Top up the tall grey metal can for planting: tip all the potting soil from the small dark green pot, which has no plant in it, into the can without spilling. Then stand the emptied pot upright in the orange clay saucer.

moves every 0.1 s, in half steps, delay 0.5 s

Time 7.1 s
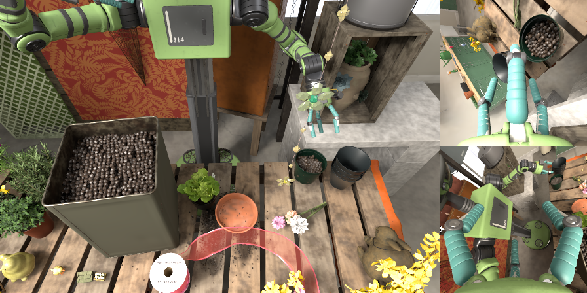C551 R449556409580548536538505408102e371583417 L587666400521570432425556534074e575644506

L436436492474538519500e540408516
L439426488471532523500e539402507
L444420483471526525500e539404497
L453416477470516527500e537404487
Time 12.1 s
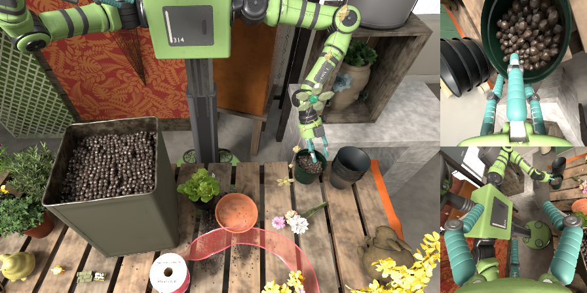C551 R449556409580549536538505408102e371583417 L591697398535581453410544510041e602604468

hold
hold
hold
L491480496502504502500
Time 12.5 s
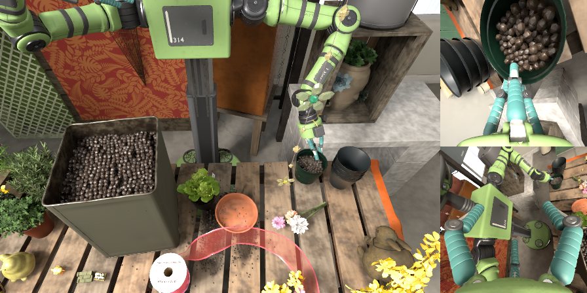C551 R449556409580548536538505408102e371583417 L591697398535581453411544510008e602604468

L479458494502510502500
L460426486504516503500
L440404483506524503500
L421392479509532504500
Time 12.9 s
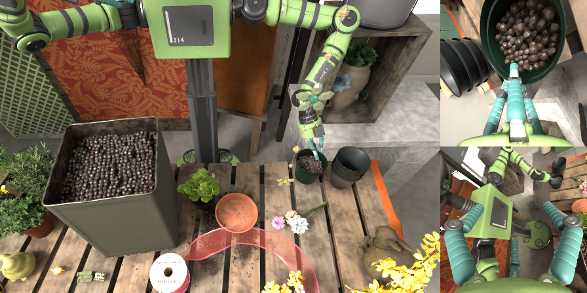C551 R449556409580548536538505408102e371583417 L591697398535581453411544510008e602604468

L407390474511538504500
L396394470513544505500
L388398467512546502500
L385402464510548502500
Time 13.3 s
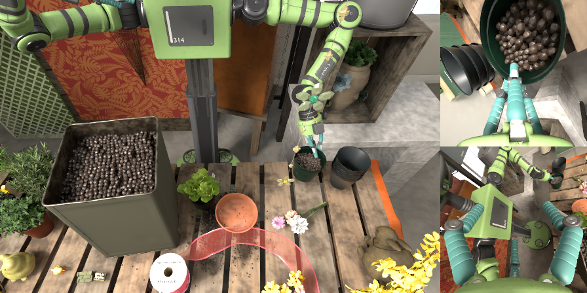C551 R449556408580549536538505408102e371583417 L587690397531583453411542515008e602602469

L385402462506546499500
L385402460504544499500
L385400460500542498500
L390398459494540497500
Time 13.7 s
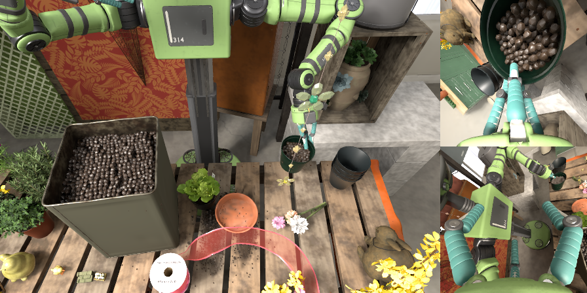C551 R449556409580548536538505408102e371583417 L573673393520586453415539536008e602598470

L392398457491538496500
L394396456488534498500
L395394454486532497500
L395394454484532497500
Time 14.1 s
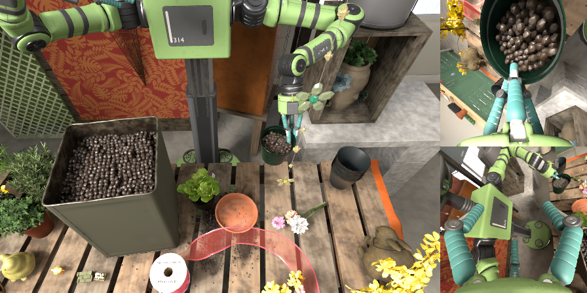C551 R449556409580549536538505408102e371583417 L555657387509588454427538558008e601601462

L395392452484532497500
L395392454482532499500
L397392454482530499500
L397394454482530499500
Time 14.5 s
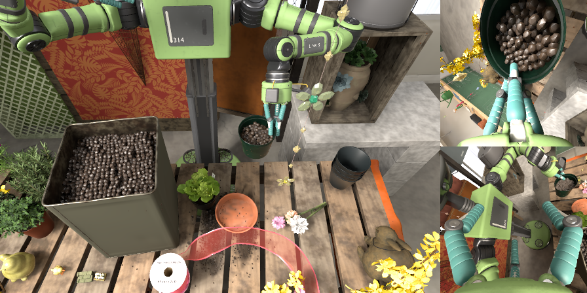C551 R449556409580549536538505408102e371583417 L537641380501586449442542570008e597604447

L395394454482532501500
L393394451482532501500
L391396451482532501500
L390402449480534498500
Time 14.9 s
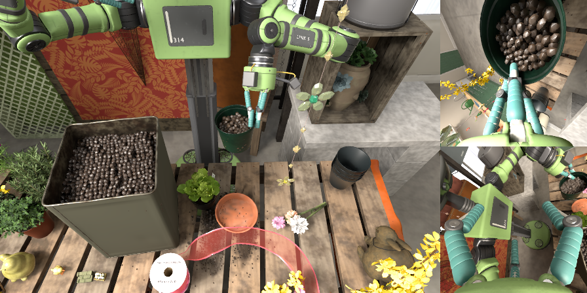C551 R449556409580549536538505408102e371583417 L521624372493581442455549575008e588603430

L386410444478534498500
L382422437474536497500
L379434430472538495500
L376450426471538492500
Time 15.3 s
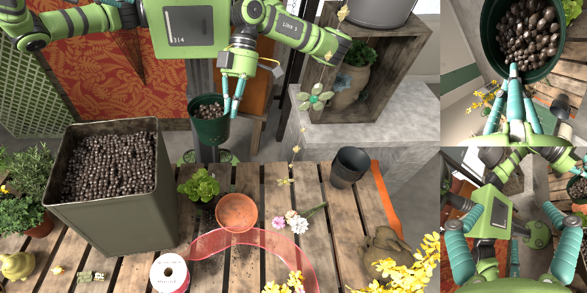C551 R449556409580549536538505408102e371583417 L504608364483576437469556577008e576597417

L375466419469538490500
L374480415465538489500
L376490413463538489500
L380498414464536487500
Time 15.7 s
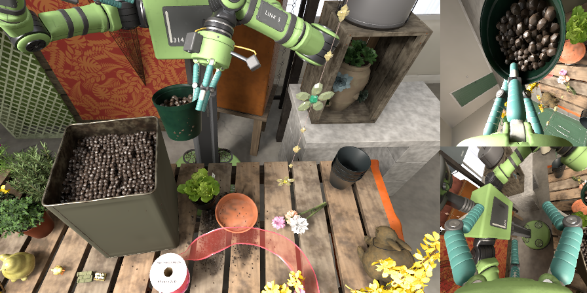C551 R449556409580549536538505408102e371583417 L486594355472569433485565574008e562590408

L387502420466534487500
L400504428467530490500
L412504437471526490500
L429506446475520493500
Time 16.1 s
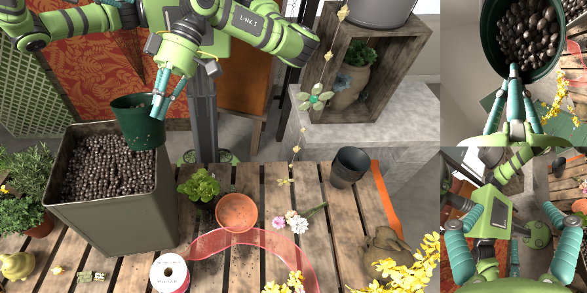C551 R449556409580549536538505408102e371583417 L468588343462561430501575566008e548587402

L443504457481516494500
L465504471486510497500
hold
hold
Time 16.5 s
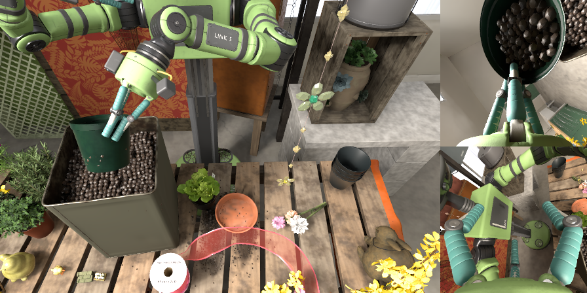C551 R449556408580549536538505408102e371583417 L448588329452550428520586547008e534588400

hold
hold
hold
hold
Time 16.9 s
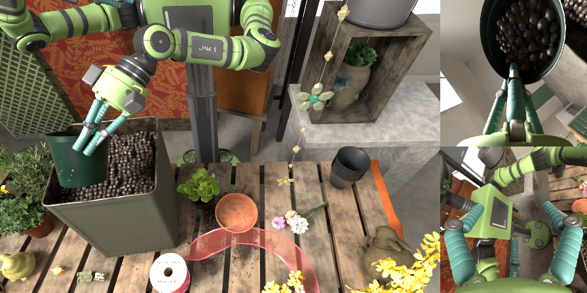C551 R449556408580549536538505408102e371583417 L439589322447545428527589536008e524588399

hold
L497498504493504497500
L495496505485508491500e508494500
L490496508477514483500
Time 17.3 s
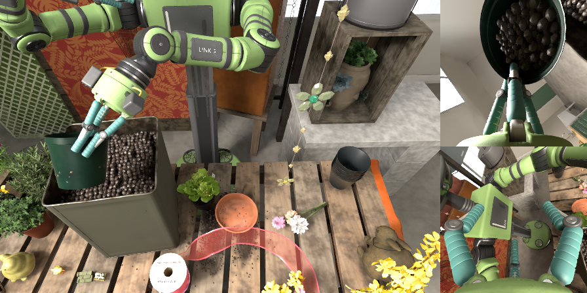C551 R449556409580549536538505408102e371583417 L439589322447544428527590535008e523589399

L488494510469516480500
L485496513466520477500
L485498513462520474500
L485500515462520473500
L484502517460520472500
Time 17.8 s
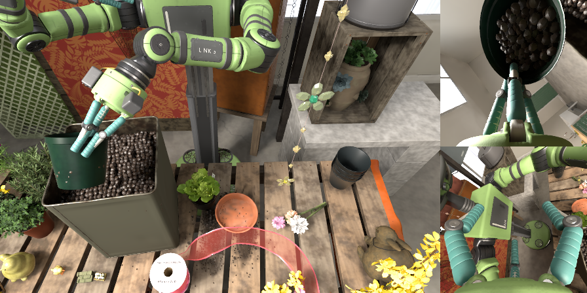C551 R449556409580548536538505408102e371583417 L438589322447543427528590533008e524589399

L484502519460518472500
L484504519459518472500
L484506519459516472500
L484506521459516472500
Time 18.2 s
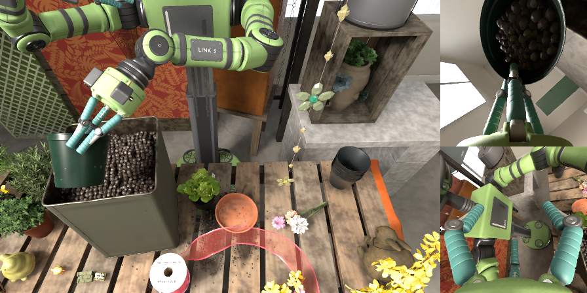C551 R449556409580548536538505408102e371583417 L436588324444537426542590513008e526588399

L484506521459514472500
L483506523459514472500
L483504523457512471500
L483502525457512471500
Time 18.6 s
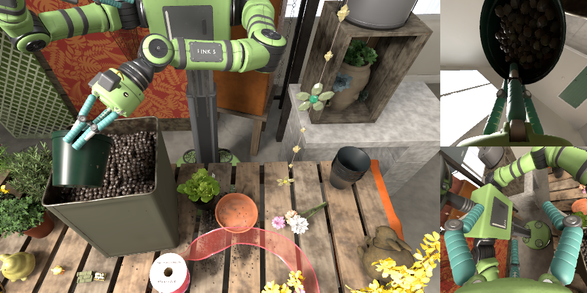C551 R449556409580548536538505408102e371583417 L433589326442529424556582489008e528589399

L485500528457510471500
L484500530457508471500
L486500532457508471500
L486502532457506471500
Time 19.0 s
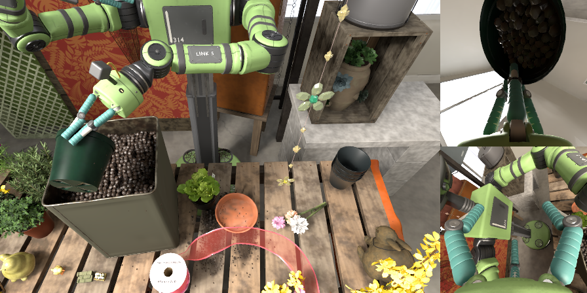C551 R449556409580548536538505408102e371583417 L431590329440522423565569469008e529590399

L485502534457506471500
L485504534457506471500
L485506536457504471500
L487510534457502471500
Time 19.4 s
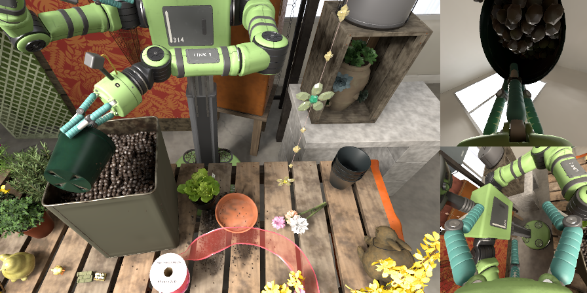C551 R449556409580548536538505408102e371583417 L428591333438513423573545449008e530590399

L487512534457502471500
L490514533456502473500
L490514531458500474500
L492514529460500476500
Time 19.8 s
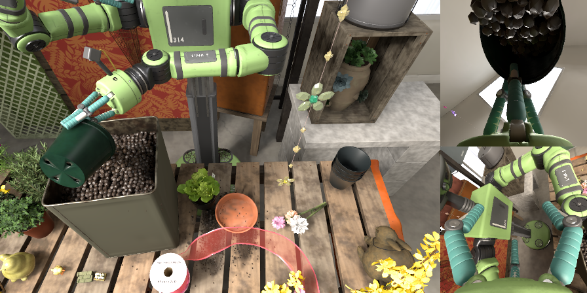C551 R449556409580548536538505408102e371583417 L426591339436504423576520438008e530591399

L493512525464498477500
L494510521469498480500
L495508517475498483500
L495506513480498488500
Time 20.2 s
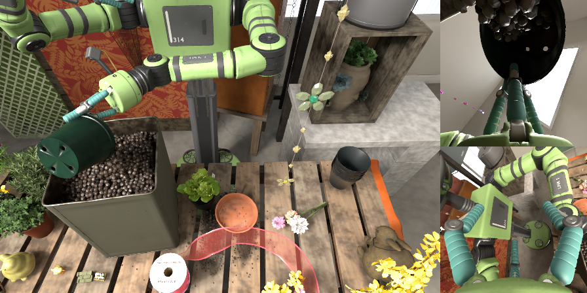C551 R449556409580549536538505408102e371583417 L424593344435496424576492436008e530592399

L499504508485498491500
L499502504
hold
hold
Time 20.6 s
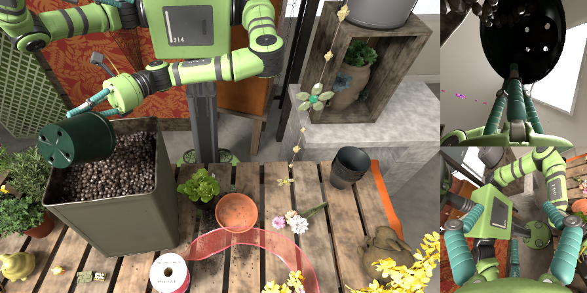C551 R449556409580549536538505408102e371583417 L423595348435489425574469440008e529592399

hold
hold
hold
hold
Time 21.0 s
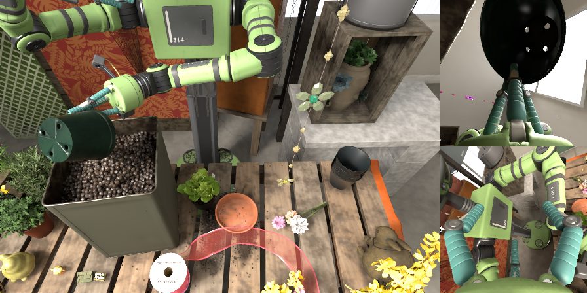C551 R449556409580549536538505408102e371583417 L422596350435485426573459444008e528592399

L501496494507496503500
L502494488515492509500
L503488482526488515500
L506486477533486518500
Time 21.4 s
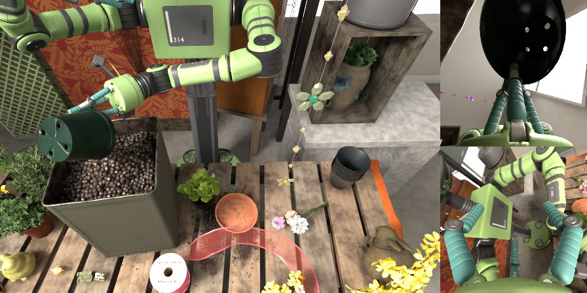C551 R449556409580549536538505408102e371583417 L422596350435485426572459445008e528592399

L509484473536484523500
L514484470538482526500
L518486471538480527500
L522488470538478527500
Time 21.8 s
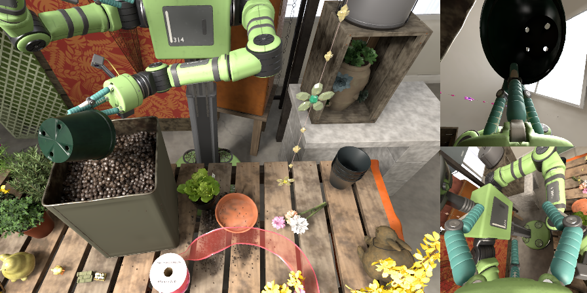C551 R449556409580549536538505408102e371583417 L422595350436486425573461445008e528592399

L528490471537476529500
L532490469535476529500e492496500
L538492471535476531500e494494501
L544492472533476531500e500498500
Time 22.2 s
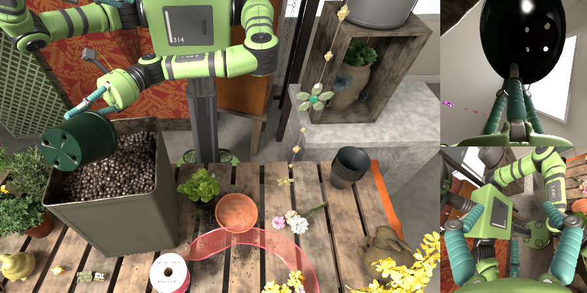C551 R449556409580549536538505408102e371583417 L424593345444495417582481446008e525591399

L552494473531474532500
L556494474531472532500
L562498475528472534500
L565500478528472534500
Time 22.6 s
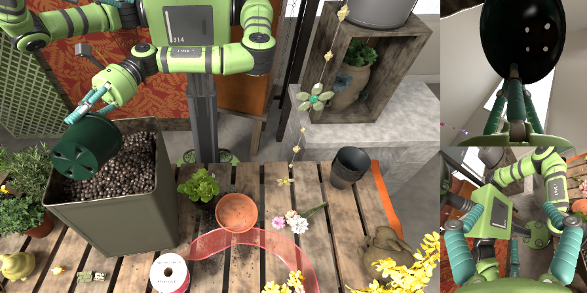C551 R449556409580549536538505408102e371583417 L428591341455504411589505455008e523591399

L569498480526472533500
L572500485526470533500
L576500488524470535500
L579500493522468535500
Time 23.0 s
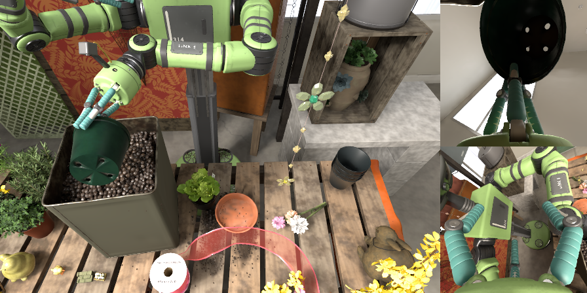C551 R449556409580549536538505408102e371583417 L435590336466514407591528471008e523591399

L582500495522468535500
L584500498522468535500
L586500500520466534500
L585500502518466534500
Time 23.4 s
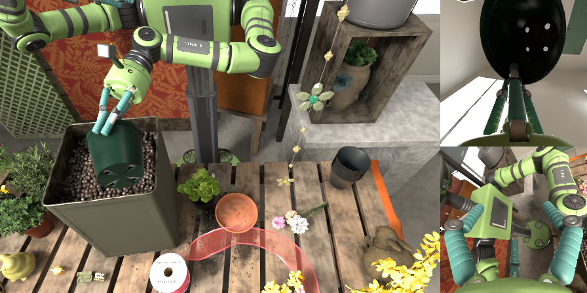C551 R449556409580548536538505408102e371583417 L446590333477523405587548491008e526593399

L587502504518466536500
L586502506516466536500
L584506508516464536500
L582510509514464533500
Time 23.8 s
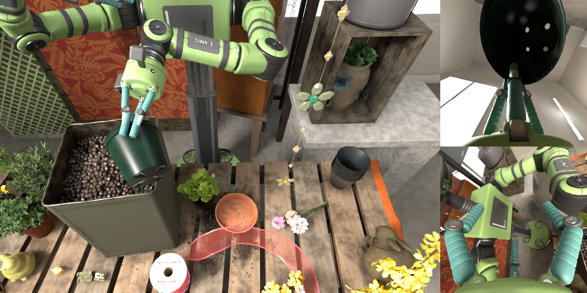C551 R449556409580548536538505408102e371583417 L459590332488531406576564512008e530595399

L579518513514462533500
L577524515512462533500
L570536515512462535500
L566550517512462535500
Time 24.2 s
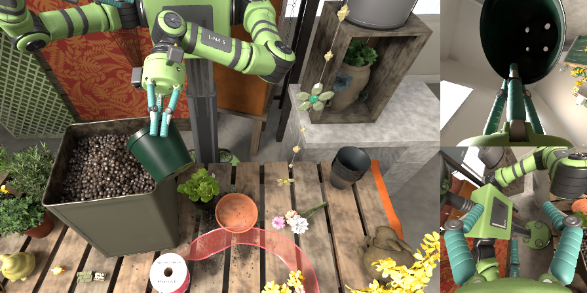C551 R449556409580548536538505408102e371583417 L472590332498539408558575531008e535597400

L559564519510462534500
L555576523508460532500
L548588525508460532500
L546594527508460532500
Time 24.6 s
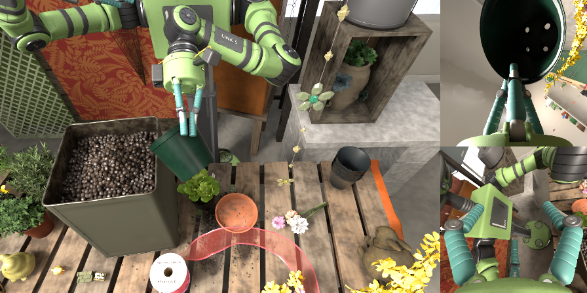C551 R449556409580548536538505408102e371583417 L484591334507546411538581545008e539600400

L541602528508460532500
L539606530506460532500
L539610530504458531500e517570530
L539610530504458531500
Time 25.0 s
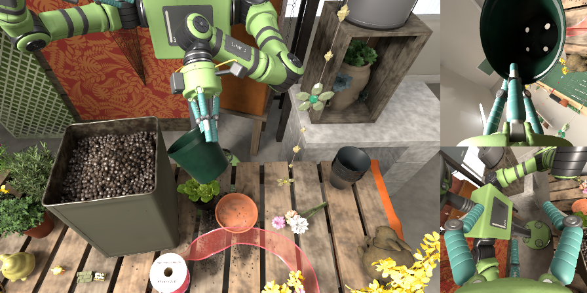C551 R449556409580549536538505408102e371583417 L495601337516554417508583556008e543607402

L537610529504458531500
L535610529504458531500
L535610529503458529500
L535612529503456529500
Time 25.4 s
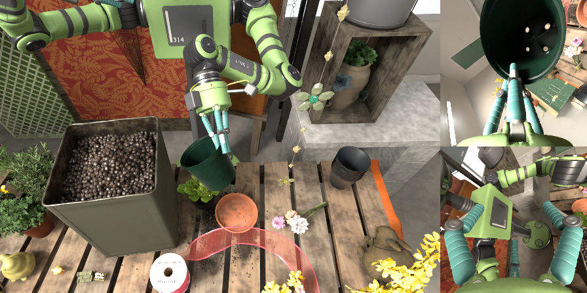C551 R449556409580549536538505408102e371583417 L502617342524561424481579558008e545619405

L535612529501456527500
L535612529501456529500
L533616529501458527500
L531618528501458527500
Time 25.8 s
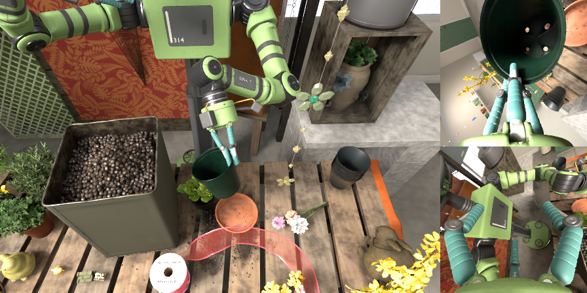C551 R449556409580549536538505408102e371583417 L508634346529567432454572552008e547630411

L528616526501460525500
L525612521500462522500
L519602518498466520500
L515592515499470516500
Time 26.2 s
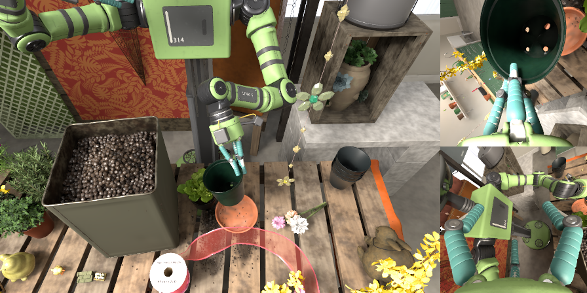C551 R449556409580549536538505408102e371583417 L514652351534573440433563539008e548641419

L512576512499476514500
L509562508500482510500
L505540505499488506500
hold
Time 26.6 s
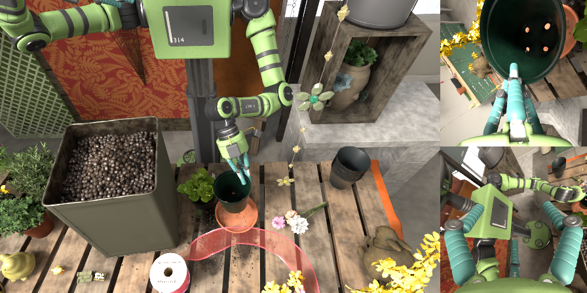C551 R449556409580549536538505408102e371583417 L519671355536578448417552522008e549649427

hold
hold
hold
L500516498
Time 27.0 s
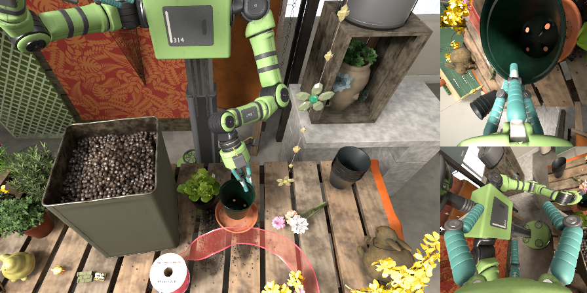C551 R449556409580549536538505408102e371583417 L521684357536581453411545509008e547654433

L501530496
L500540498
L498538498
L500532500
L500524500
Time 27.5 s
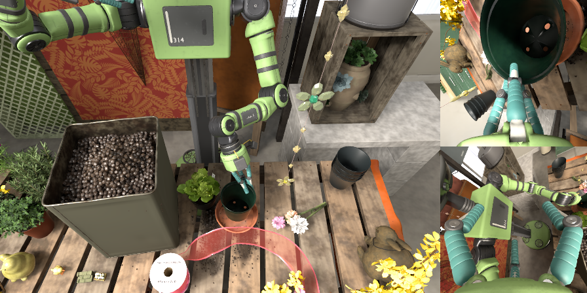C551 R449556409580549536538505408102e371583417 L521687357537581454410544506008e547655434

L500514500e504498501
L500508500502500502522
hold
L500502498502500500500
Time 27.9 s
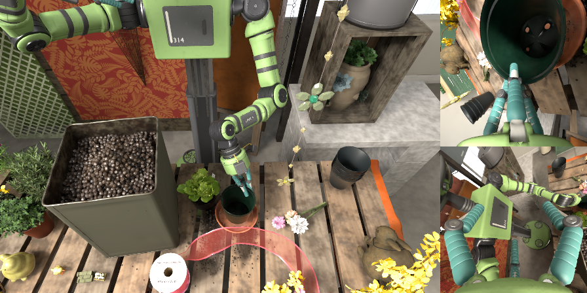C551 R449556409580549536538505408102e371583417 L521691357537581454410544506008e546656435

L500500498
hold
hold
hold
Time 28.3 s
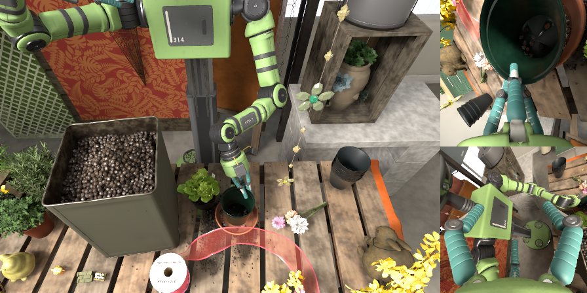C551 R449556409580549536538505408102e371583417 L521695357536581453410544506008e546656435

hold
hold
hold
hold
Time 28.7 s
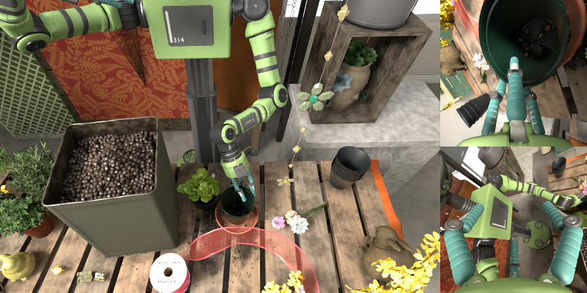C551 R449556409580549536538505408102e371583417 L521695357536581454410544506030e547656435

hold
hold
hold
L502474502
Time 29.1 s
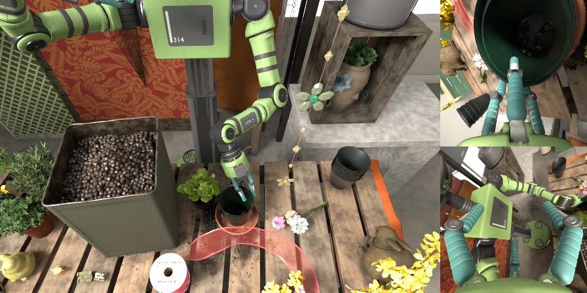C551 R449556409580549536538505408102e371583417 L521695357536581454410544506030e546656435

L503448505500500502500
L508430510496500509500
L515436519492502519500
L528468534489502528500
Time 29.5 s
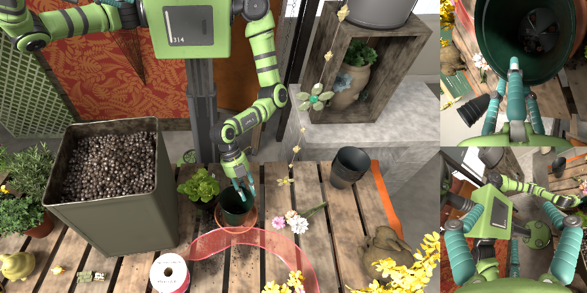C551 R449556409580549536538505408102e371583417 L521695357536581454410544506030e546656435

L536504546485504534504
L531554542485504534500
L517590528486504530500
L499602508490502520500
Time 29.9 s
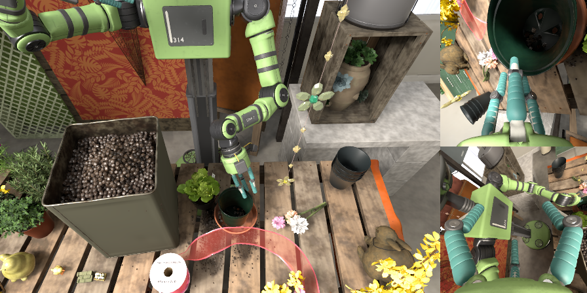C551 R449556409580548536538505408102e371583417 L522689357535581454410542506030e548655435

L487596493
L483580484
L483568484
L488550488
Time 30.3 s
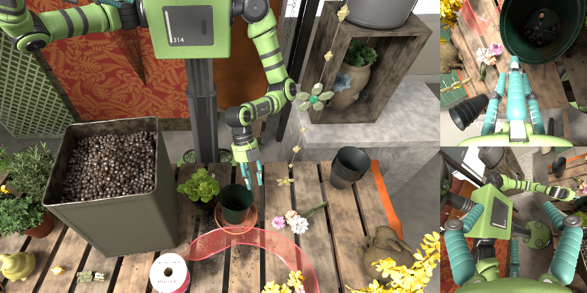C551 R449556409580548536538505408102e371583417 L526687363521583448404527505034e558657445

L491532492500500500466
L495518495
L496510497
L501504506500498500500
